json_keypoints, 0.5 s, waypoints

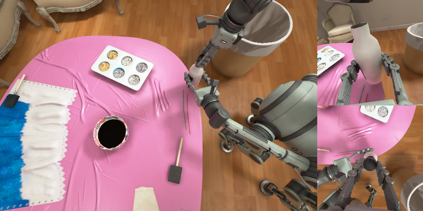R 546 207 237, 18 16 -97, 54 -84 -4, 35. L 563 208 102, 86 -40 -31, -42 -91 0, 54. Camera 361 547 732, 28 -19 -94, -63 -77 -4
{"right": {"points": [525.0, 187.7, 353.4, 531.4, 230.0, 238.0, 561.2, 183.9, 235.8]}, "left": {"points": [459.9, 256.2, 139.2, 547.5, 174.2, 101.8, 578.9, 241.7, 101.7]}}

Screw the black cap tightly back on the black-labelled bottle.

{"right": {"points": [525.3, 186.9, 339.1, 534.6, 224.7, 223.5, 558.6, 187.8, 221.8]}, "left": {"points": [459.8, 257.5, 138.5, 549.1, 179.4, 101.3, 576.8, 238.2, 101.2]}}
